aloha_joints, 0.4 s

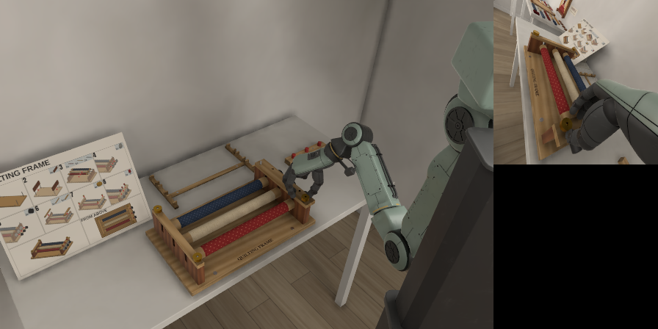R joints -21 1 115 35 -96 -54, 417 266 947, 0 4 -100, 8 100 4, 32, tips 18 30 148, 31 81 150, 8 81 149, -13 49 80. Torso joints 744. Base. Camera -599 398 1871, 77 4 -63, 8 -100 4
[-0.366, 0.026, 2.012, 0.615, -1.679, -0.942, 0.27, 0.018, 0.030, 0.148, 0.031, 0.081, 0.150, 0.008, 0.081, 0.149, -0.013, 0.049, 0.080, 0.744, 0.000, 0.000, 0.000]

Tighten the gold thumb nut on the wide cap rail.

[-0.340, -0.068, 2.111, 0.627, -1.697, -0.958, 0.25, 0.021, 0.033, 0.149, 0.031, 0.081, 0.150, 0.008, 0.081, 0.149, -0.013, 0.049, 0.080, 0.744, 0.000, 0.000, 0.000]
